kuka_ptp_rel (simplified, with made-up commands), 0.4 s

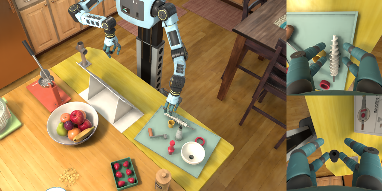R joints 71 17 -78 112 -107 100 -72, 356 22 185, 3 4 -100, 96 -28 2, 42, tips 19 -29 131, 19 29 131, -19 17 130, -19 -17 130. L joints 9 32 28 87 -151 98 156, 436 541 69, 21 1 -98, -98 -4 -21, 36, tips 19 26 131, 19 -26 131, -19 -26 131, -19 27 131. Torso joints 856. Base. Camera 1296 966 1360, -51 -37 -77, -60 80 1

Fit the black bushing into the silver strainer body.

R: PTP_REL {A1 6.77, A2 7.72, A3 0.97, A4 4.93, A5 7.75, A6 -1.50, A7 22.28}
L: PTP_REL {A1 0.02, A2 0.01, A3 -0.01, A4 0.09, A5 0.00, A6 0.10, A7 0.05}
